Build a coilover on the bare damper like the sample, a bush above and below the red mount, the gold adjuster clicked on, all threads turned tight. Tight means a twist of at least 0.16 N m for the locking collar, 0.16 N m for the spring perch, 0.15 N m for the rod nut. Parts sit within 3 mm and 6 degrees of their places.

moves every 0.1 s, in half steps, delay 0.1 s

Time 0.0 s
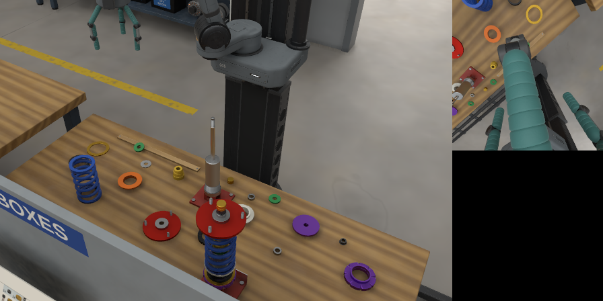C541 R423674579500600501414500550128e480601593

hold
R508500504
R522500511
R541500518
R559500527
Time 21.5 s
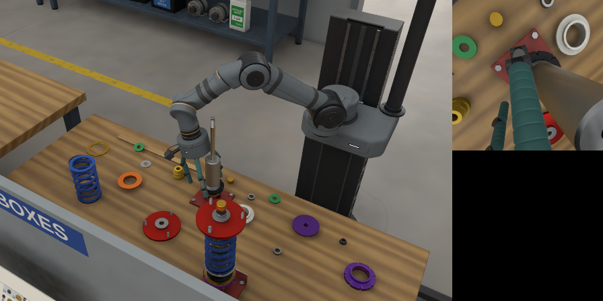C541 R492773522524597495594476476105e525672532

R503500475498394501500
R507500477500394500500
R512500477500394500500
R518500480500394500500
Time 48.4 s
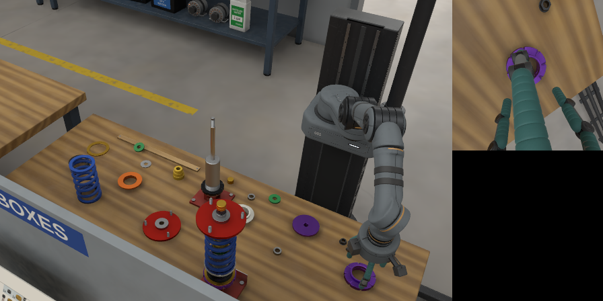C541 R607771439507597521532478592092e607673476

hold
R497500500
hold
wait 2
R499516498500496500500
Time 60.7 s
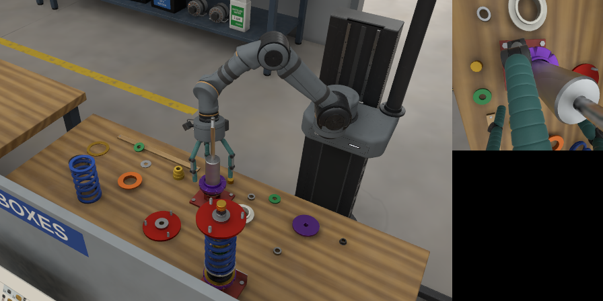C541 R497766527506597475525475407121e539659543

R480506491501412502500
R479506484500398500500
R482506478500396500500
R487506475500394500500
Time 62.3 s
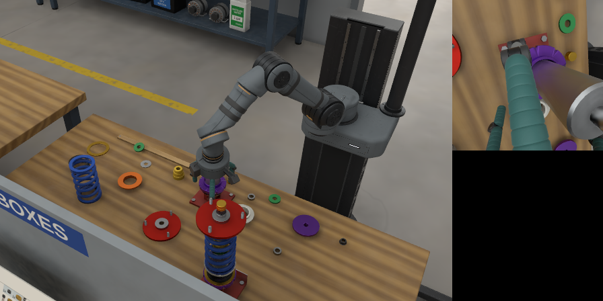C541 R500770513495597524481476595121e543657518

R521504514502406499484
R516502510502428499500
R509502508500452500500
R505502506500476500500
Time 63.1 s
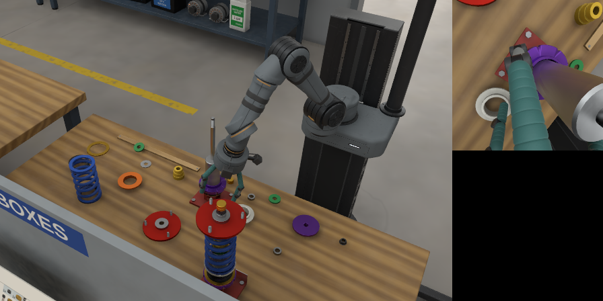C541 R504771515482597516429476566108e548652521

R483502488499582498500
R478502492500594500500
R475502495500596500500
R476502499497598500500
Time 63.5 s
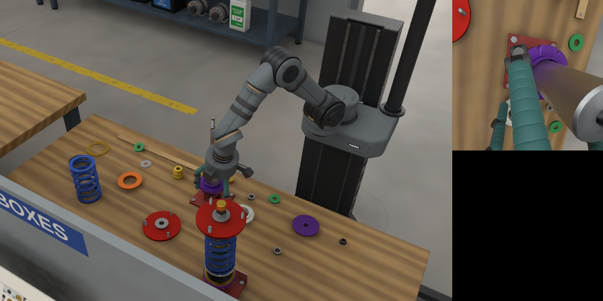C541 R500771513495597525479475595108e540660517

R477502503497598500500
R478502508497598500500
R479502512498598501500
R481502515498596501500
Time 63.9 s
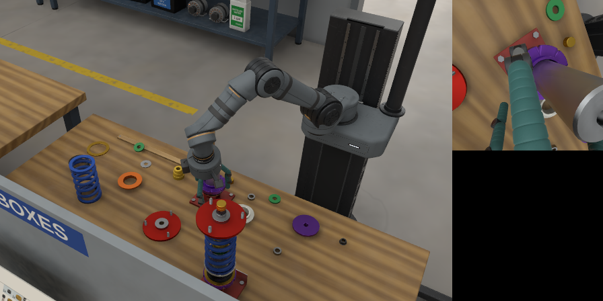C541 R494771514512597522547475584108e529668520

R485502520498598501500
R489502522498598501500
R492502525498600501500
R497502525499596498500
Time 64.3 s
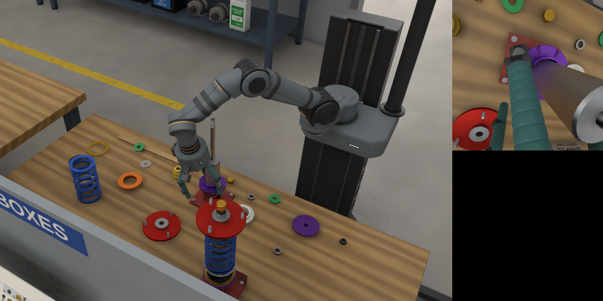C541 R491771518522597508592476532108e524670529

R502502524499596498500
R506502523499598498500
R511502522499598498500
R515502521499596498500
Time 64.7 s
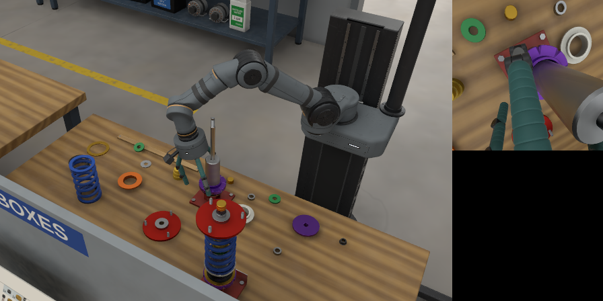C541 R491771523522597491589476462108e526667538

R518502519499596498500
R520500515500592500500
R520500512500586500500
R516500507500566500500
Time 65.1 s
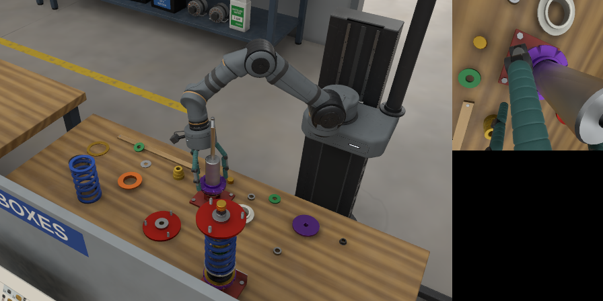C541 R495771527510597478542476413108e535662543

R513500503500544500500
R506500501502520499500
hold
hold
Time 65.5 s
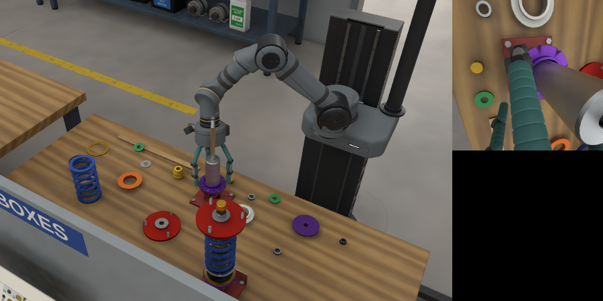C541 R497771528503597476516476404108e539660543

R500500500499500498513
hold
hold
hold
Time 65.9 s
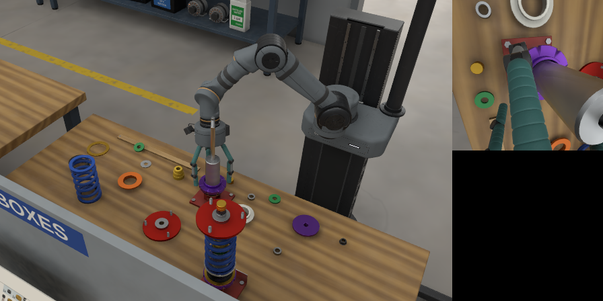C541 R497771528504597476516476404120e539660543

R500500500500496500500
R497500500500482500500
R490500498500464500500
R482500491500436500500
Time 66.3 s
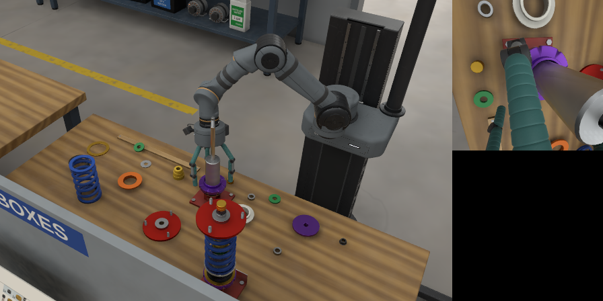C541 R497771528506597476525476406121e536661543

R479502486500410500500
R479502484500398500500
R482502481500396500500
R488500476500396500500
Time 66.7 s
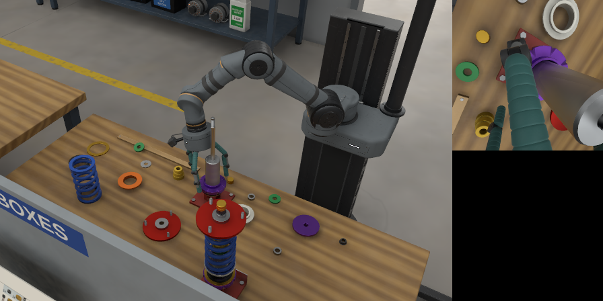C541 R492771525520597486578476442121e526667538

R493500472500394503500
R497500471500392503500
R503500472500394500500
R508500472500394500500
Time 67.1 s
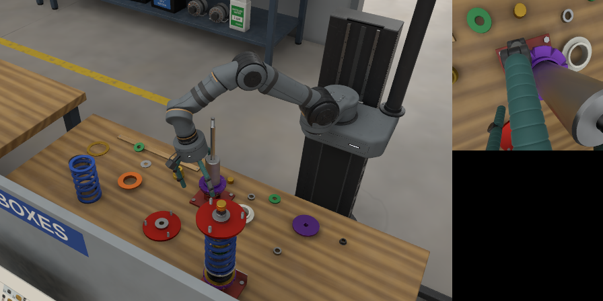C541 R491771519524597504596476516121e523670529

R513502474500394500500
R518500478500394500500
R522500482500394500500
R524500488501394502500
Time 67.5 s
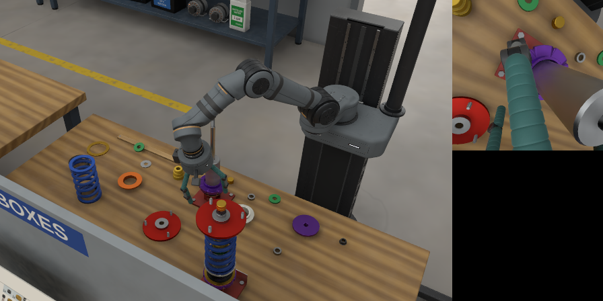C541 R494771514514597520555476580121e530667520

R526498494501396502500
R527498498500396500500
R527500504500396500500
R526500510500398500500
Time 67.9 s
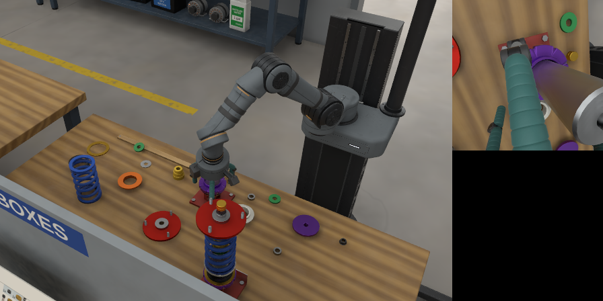C541 R500771513495597523481476595121e542658518

R523498512500404500484
R517498512502424499500
R510500510502450499500
R504502505502476499500
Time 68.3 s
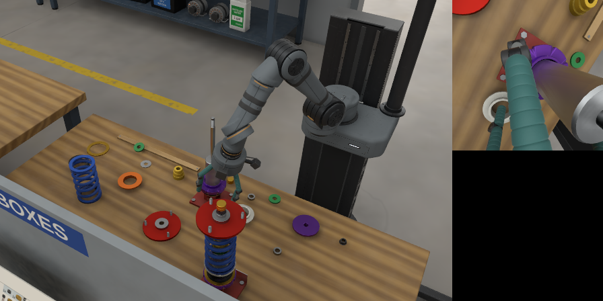C541 R504771515482597516428476565114e548651522

R498500501500498500500
R496502498500516500500
R493502495500536500500
R488502492500560500500
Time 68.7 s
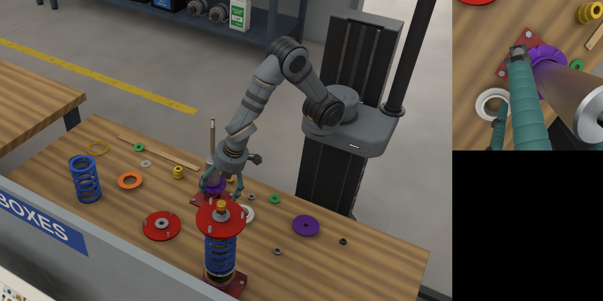C541 R504771515482597516429476566108e547652521

R483502488499582498500
R477502491499594498500
R475502495500596500500
R476502499498598501500
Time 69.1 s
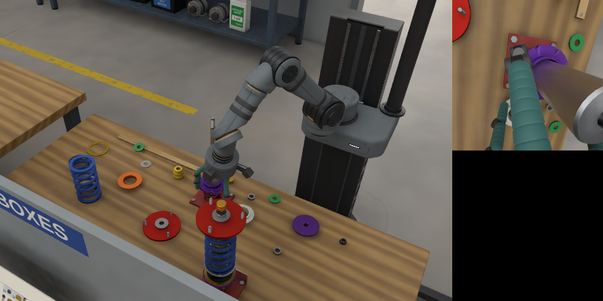C541 R500771513495597524479475595108e539660517

R475502505498598501500
R476502509498598501500
R479502512498598501500
R481502515498598501500
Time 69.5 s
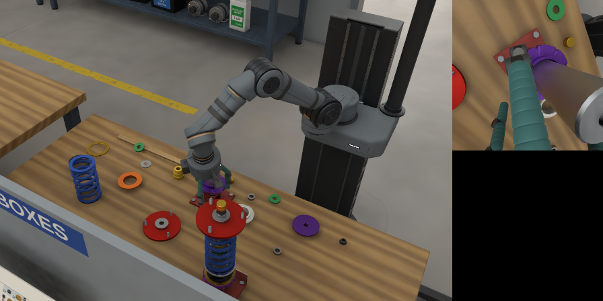C541 R494771514513597522547475585108e529668520

R484502518498598501500
R488502523498600501500
R492502525500598503500
R497502525500598500500
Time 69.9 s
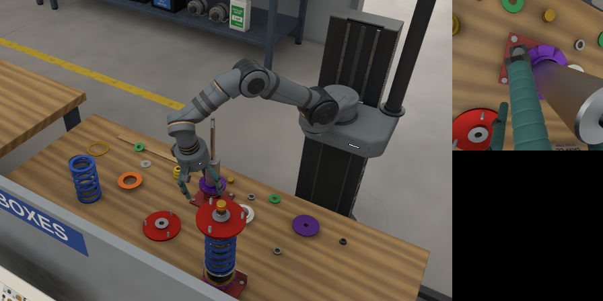C541 R491771518523597508591476532108e523670529

R502502524500598500500
R507502525500598500500e518490537
R511500522500598500500
R515500521500596500500
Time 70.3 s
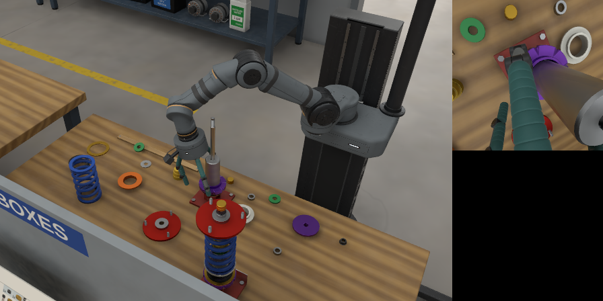C541 R491771523522597490590476462108e526668538

R518500519499596498500
R520500515500594497500
R520500512500586497500
R516500507500566497500
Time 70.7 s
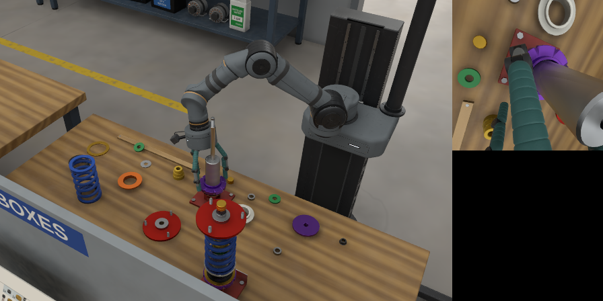C541 R495772527510597478543476413108e536662542

R511498504500542497500
R507498502500522497500
hold
hold
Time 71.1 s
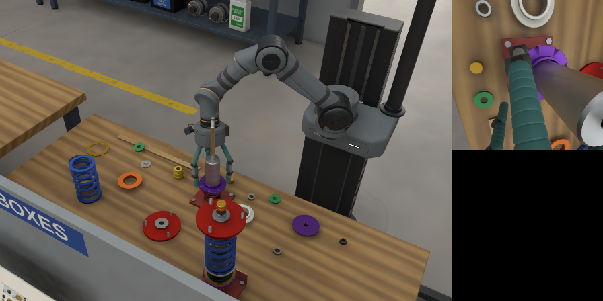C541 R497772528503597476515476404108e540661543

R500498500500498497513
hold
hold
hold
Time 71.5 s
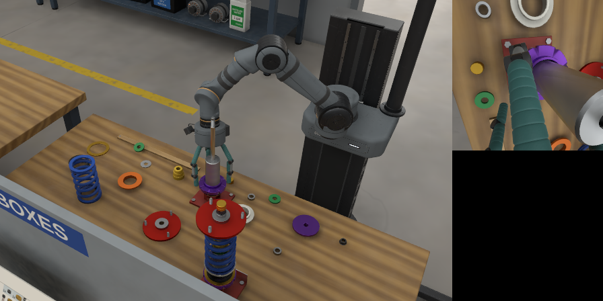C541 R497771528504597476516476404117e539661543

R500502500500496500500
R497502500500482500500
R490500498500464500500
R484500493500436500500
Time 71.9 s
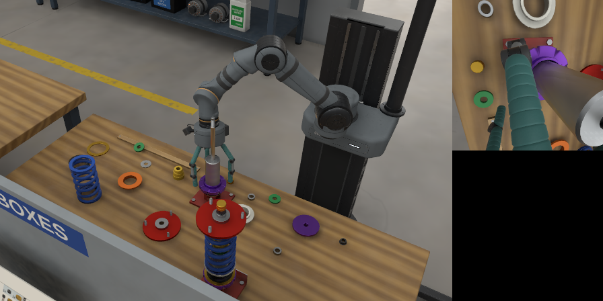C541 R497771528506597477525476406121e537662543

R480502488500410500500
R479502484500398500500
R482500478500394500500
R487500475500394500500
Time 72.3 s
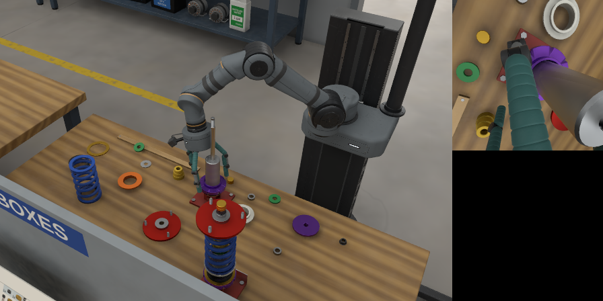C541 R492771525520597486577476442121e526667538

R493500472498394501500
R497502471498394501500
R503502472498394501500
R508500472500394500500
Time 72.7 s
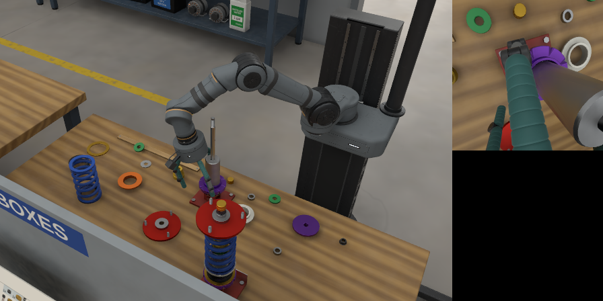C541 R491772519524597504596476516121e523671529

R512500477501394502500
R519500479501394502500
R522500482500396500500
R524498488500396500500
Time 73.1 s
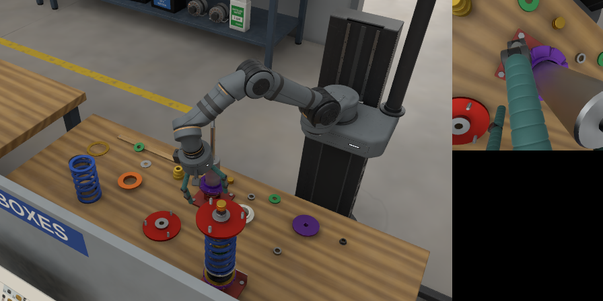C541 R494772514514597520555476580121e530667519

R525498493500396500500
R529500497500394500500
R528500503501394502500
R524498511501398502500
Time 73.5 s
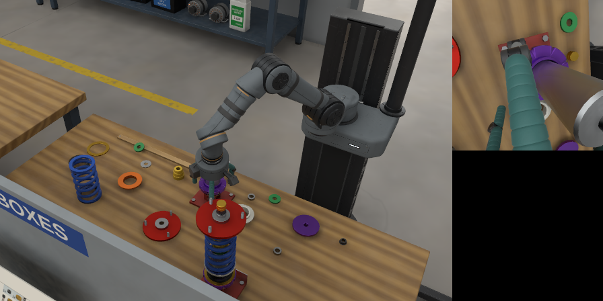C541 R500772513495597523481476595121e542658517

R523498512500404500484
R516500513502426499500
R509500508502452499500
R504500505502478499500
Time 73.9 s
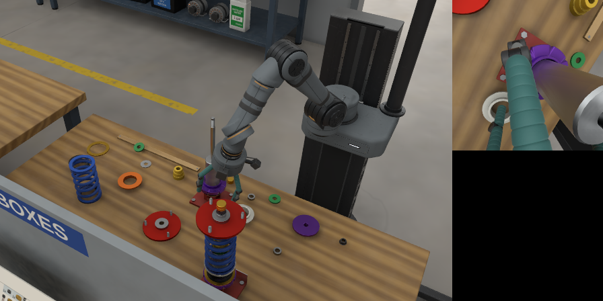C541 R504771515482597516428476565113e548652521

R501502502500496500500
R497502497500516500500
R493502495499536498500
R488502492499560498500
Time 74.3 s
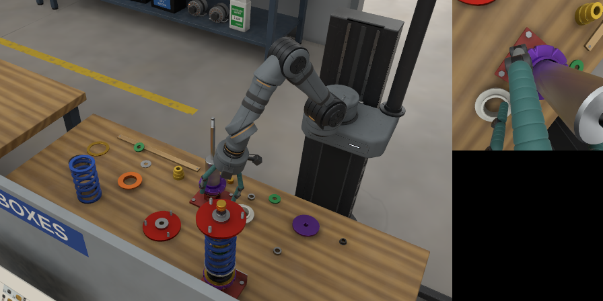C541 R504771515482597516429475566107e548653520

R483502488500582500500
R478502492500594500500
R477502493499598498500
R476502499497598500500
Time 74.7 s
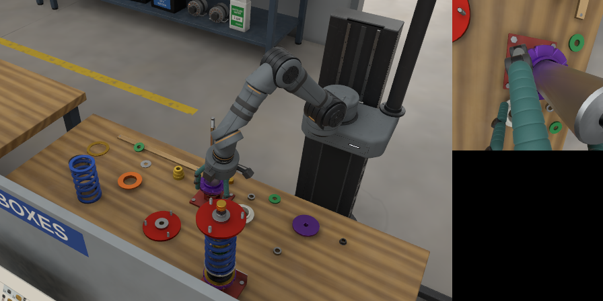C541 R500771513495597524479475595107e540660517

R477502503498596501500
R478502508498598501500
R479502512498598501500
R481502515498598501500
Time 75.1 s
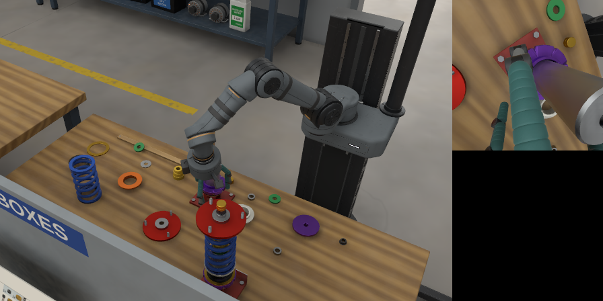C541 R494771514512597522547475585107e529668520

R484502518498598501500
R488502523498600501500
R492502525498598501500
R497502525500598500500
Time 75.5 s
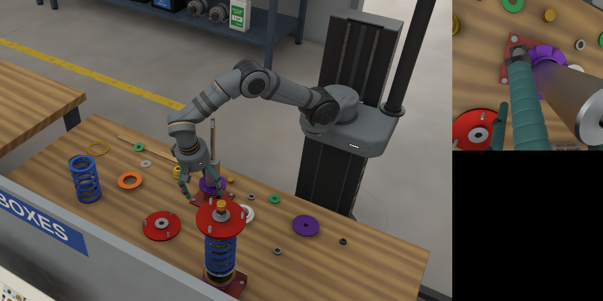C541 R491771518523597508592476532107e523671529

R502502524500598500500
R507502525500598500500
R511502522500596500500
R515502521499596498500
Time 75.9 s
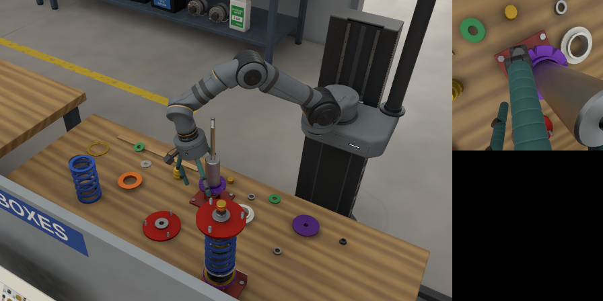C541 R491771523522597491590477462107e526667537

R518502519499596498500e543484527
R520500515499594498500
R520500512500586500500
R516500507502566499500
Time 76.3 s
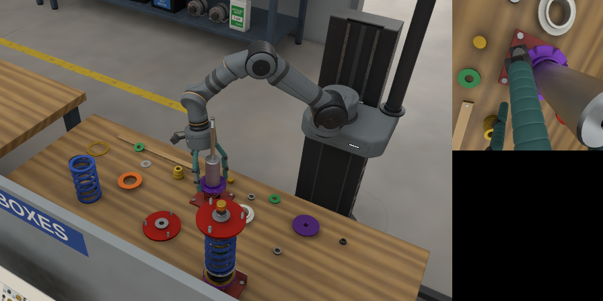C541 R495772527510597478542476413107e536663542

R511500504500544497500
R507500502500520497500
hold
hold
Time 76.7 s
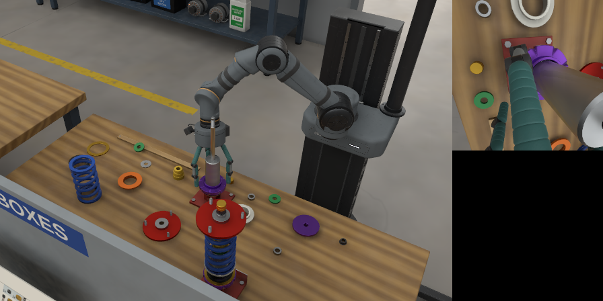C541 R497772528503597476516476404107e540661543

hold
R501500502499500498500
R501500502499500498514
R501500502502500499500
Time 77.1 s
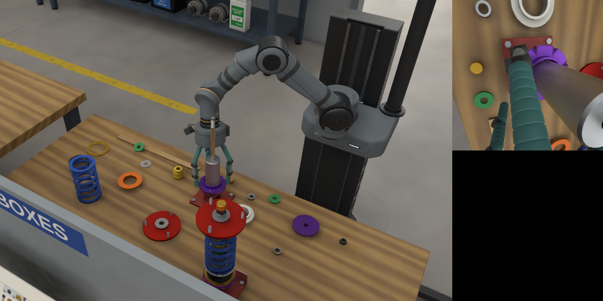C541 R497772528503597476516475404107e540661543

R500498500
hold
hold
hold
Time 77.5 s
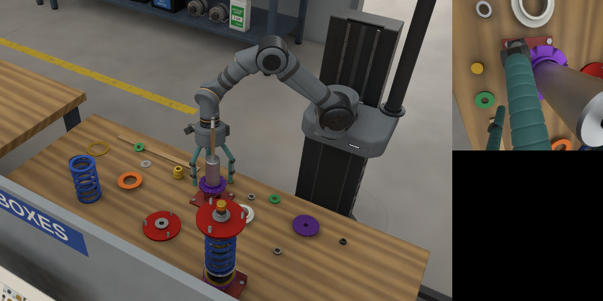C541 R497772528504597476516476404121e540661543

R497500500500490500500
R493500498500474500500
R488502495500450500500
R481502490500422500500
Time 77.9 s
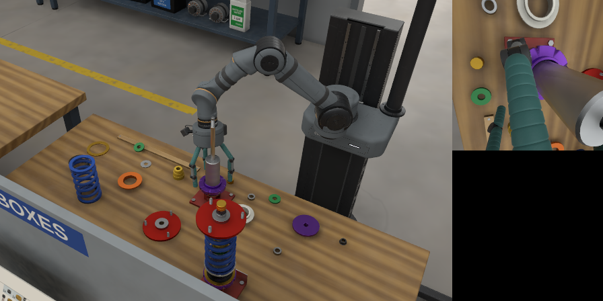C541 R496772527508597478535476409121e536663542

R479500484500402500500
R479502481500396500500
R485502479500396500500
R490500475500394500500
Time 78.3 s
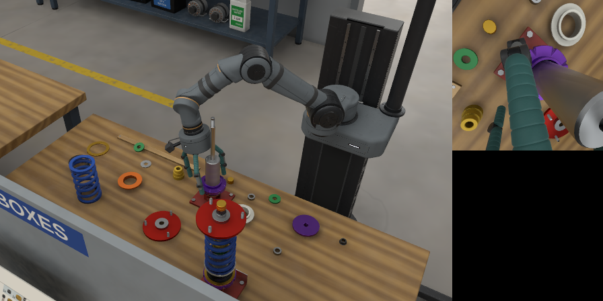C541 R492772524522597490588476458121e525668537

R494500471500394500500
R500500472500394500500
R506500472498394501500
R513500474498394501500
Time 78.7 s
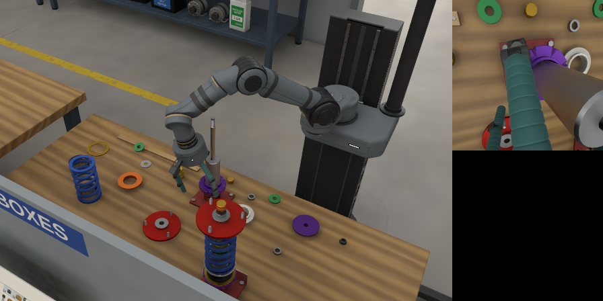C541 R491772518523597508591476534121e524671527

R518500478500394500500
R520500481501394502500
R521500485501396502500
R525500490500396500500
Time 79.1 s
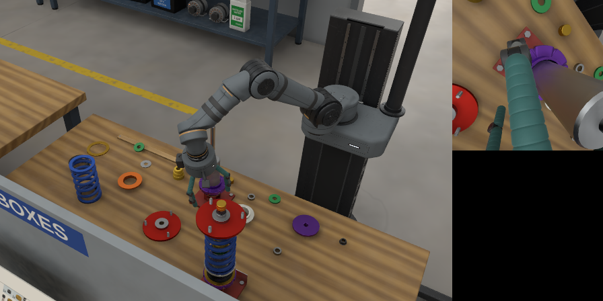C541 R495772514509597522539476589121e532666519

R527500496500394500500
R527498501501394502500
R526498507501396502500
R523500512502400499500
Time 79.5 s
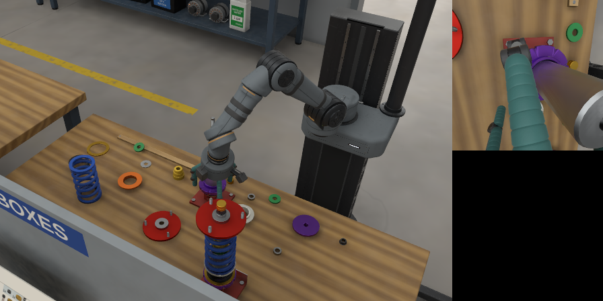C541 R501772514490597522463476590121e544657518

R519500513502414499482
R513500510502438499500
R508500506500464500500
R503500503500486500500
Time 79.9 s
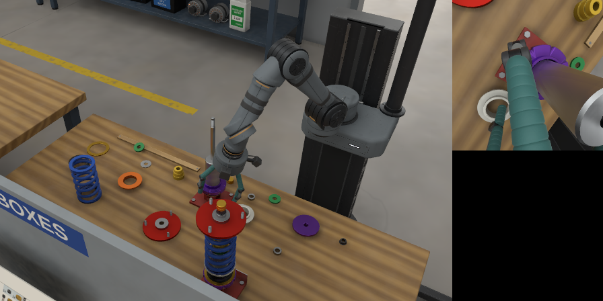C541 R504772516481597515425476561111e549652521

R497500500502506499500
R495500497502526499500
R491500492502548499500
R484500490500572497500
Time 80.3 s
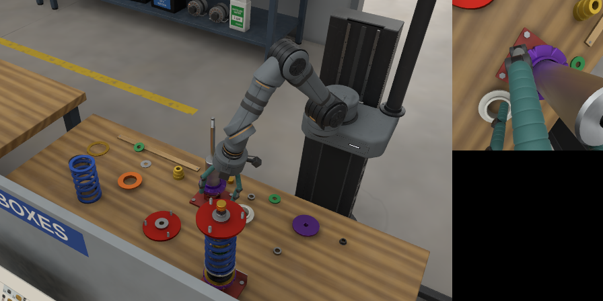C541 R503772515484597518436476573107e547653520

R480500491499588498506
R478502492500592500500
R476502496500596500500
R476502502499596498500
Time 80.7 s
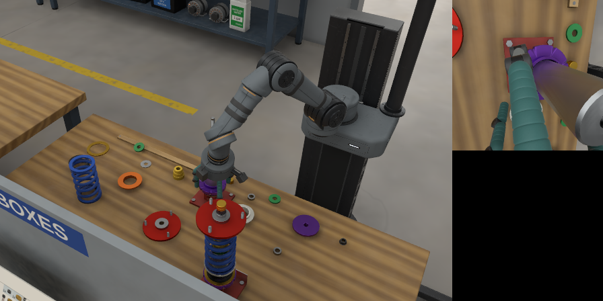C541 R498772513499597525497475597107e539662516

R477500506497596500500
R478500511497596500500
R480502514497596500500
R483502517497596500500
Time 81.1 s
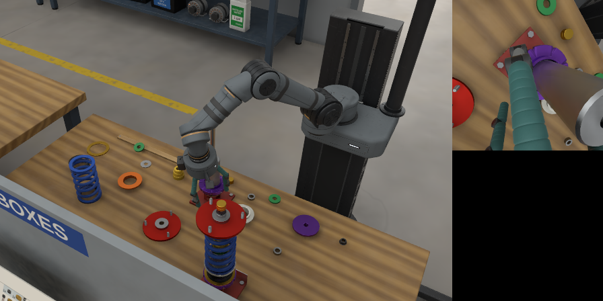C541 R493772515516597519562475574107e528669521

R486502521497596500500
R491502523497598500500
R495502525497596500500
R499502524499596498500
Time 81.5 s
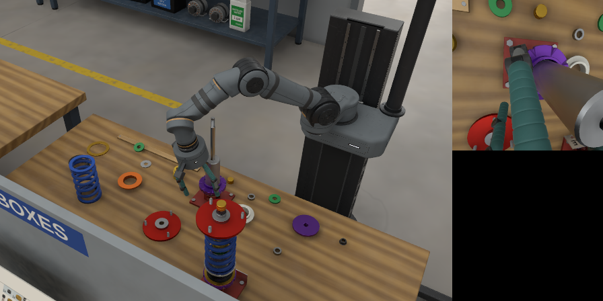C541 R491772519523597504596476514107e523671530

R505502525499596498500
R509502524497596500500
R512500521497596500500
R516500520499594498500
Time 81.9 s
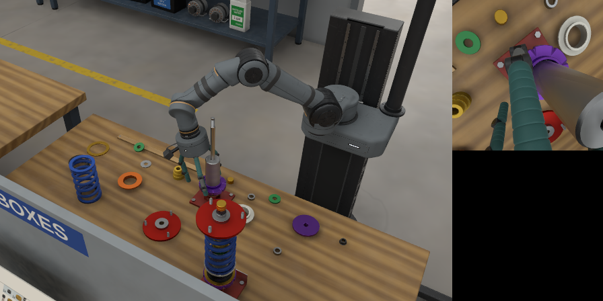C541 R492772525520597487581476446107e527667538

R518500516499594498500
R521500514499592498500
R520500509500578500500
R515498506502560499500e538490502
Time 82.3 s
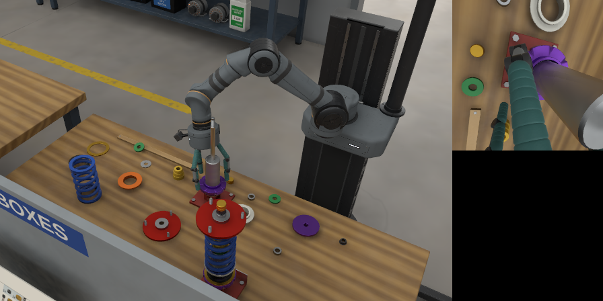C541 R496772527507597476533475409108e536662543

R509496505502538496500
hold
R502498512502506499500
R500498513
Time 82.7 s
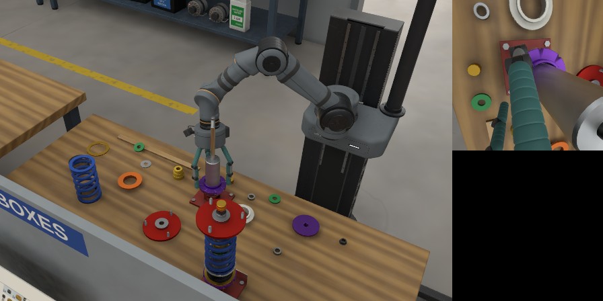C541 R497772526504597476517475405107e540662542

hold
R500498513502502499516
hold
hold
